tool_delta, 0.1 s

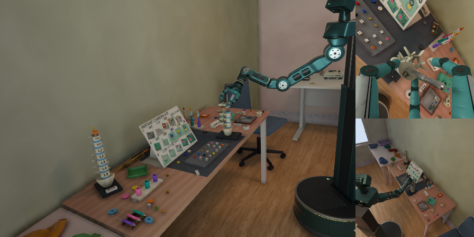R 292 578 1854, -52 83 22, 23 -11 97, 61, tips 0 -45 153, 43 25 153, -18 10 154. Base. Camera 841, -4 33 94, 99 12 0

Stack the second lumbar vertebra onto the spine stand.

R488498518500500500485t500513498i500500499m513493493 B500500500
